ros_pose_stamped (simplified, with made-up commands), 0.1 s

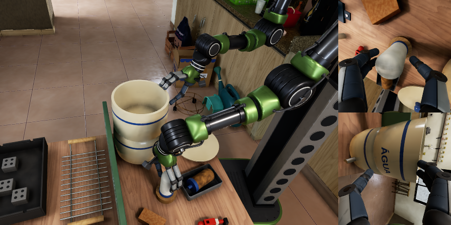R 547 58 246, 73 51 -45, 37 26 89, 96, tips 0 -57 146, 12 56 146, -12 56 147. L 552 343 91, -15 23 -96, 51 -81 -28, 66, tips 0 42 146, 12 -41 146, -12 -41 147. Base. Camera 640 788 806, -11 -74 -67, -99 5 10
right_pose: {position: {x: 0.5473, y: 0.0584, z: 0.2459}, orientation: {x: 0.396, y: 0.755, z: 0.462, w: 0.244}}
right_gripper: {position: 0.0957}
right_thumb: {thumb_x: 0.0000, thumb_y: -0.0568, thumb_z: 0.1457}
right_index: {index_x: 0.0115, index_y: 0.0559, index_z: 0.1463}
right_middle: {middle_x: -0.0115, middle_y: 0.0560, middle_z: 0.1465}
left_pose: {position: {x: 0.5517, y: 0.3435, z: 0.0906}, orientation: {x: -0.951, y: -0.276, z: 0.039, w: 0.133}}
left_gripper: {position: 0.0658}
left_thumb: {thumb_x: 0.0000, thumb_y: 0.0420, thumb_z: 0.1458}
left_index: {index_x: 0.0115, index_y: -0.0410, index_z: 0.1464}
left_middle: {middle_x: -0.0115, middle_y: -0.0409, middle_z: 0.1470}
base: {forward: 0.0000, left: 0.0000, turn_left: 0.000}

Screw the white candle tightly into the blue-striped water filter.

right_pose: {position: {x: 0.5440, y: 0.0567, z: 0.2301}, orientation: {x: 0.401, y: 0.767, z: 0.443, w: 0.233}}
right_gripper: {position: 0.0806}
right_thumb: {thumb_x: 0.0000, thumb_y: -0.0566, thumb_z: 0.1452}
right_index: {index_x: 0.0115, index_y: 0.0275, index_z: 0.1455}
right_middle: {middle_x: -0.0115, middle_y: 0.0277, middle_z: 0.1464}
left_pose: {position: {x: 0.5519, y: 0.3435, z: 0.0819}, orientation: {x: -0.951, y: -0.276, z: 0.038, w: 0.133}}
left_thumb: {thumb_x: 0.0000, thumb_y: 0.0422, thumb_z: 0.1458}
left_index: {index_x: 0.0115, index_y: -0.0411, index_z: 0.1463}
left_middle: {middle_x: -0.0115, middle_y: -0.0404, middle_z: 0.1470}
base: {forward: 0.0000, left: 0.0001, turn_left: 0.000}
